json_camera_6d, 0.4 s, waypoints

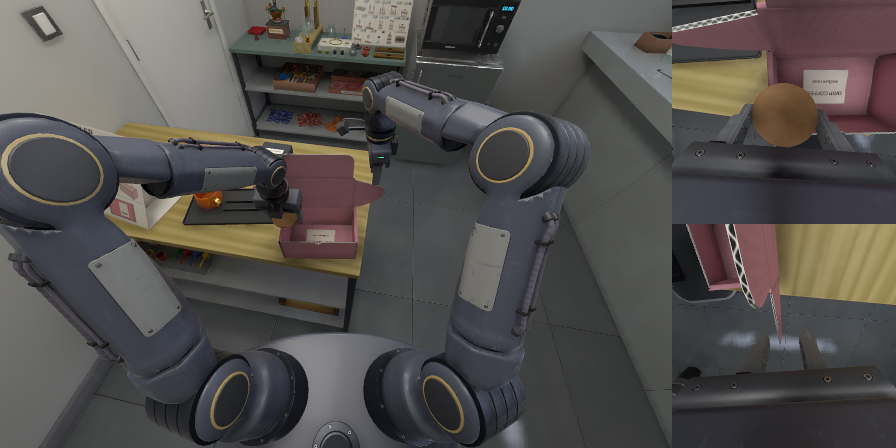R 109 -137 692, 5 58 81, 1 -81 58, 36. L -143 -21 707, 1 42 91, 99 11 -6, 75. Base. Head 0 54. Camera 718, 0 -58 -81
{"right": {"position": [0.109, -0.137, 0.692], "rotation": [-0.999, 0.023, 0.049, 0.009, -0.815, 0.580], "gripper": 0.036}, "left": {"position": [-0.143, -0.021, 0.707], "rotation": [0.124, -0.902, 0.413, 0.992, 0.110, -0.057], "gripper": 0.075}, "base": [0.000, 0.000, 0.000], "head": [-0.001, 0.949]}

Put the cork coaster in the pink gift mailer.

{"right": {"position": [0.110, -0.137, 0.692], "rotation": [-0.999, 0.023, 0.048, 0.009, -0.815, 0.580], "gripper": 0.036}, "left": {"position": [-0.051, -0.025, 0.719], "rotation": [0.022, -0.923, 0.385, 1.000, 0.021, -0.007], "gripper": 0.073}, "base": [0.000, 0.000, 0.000], "head": [-0.002, 0.947]}
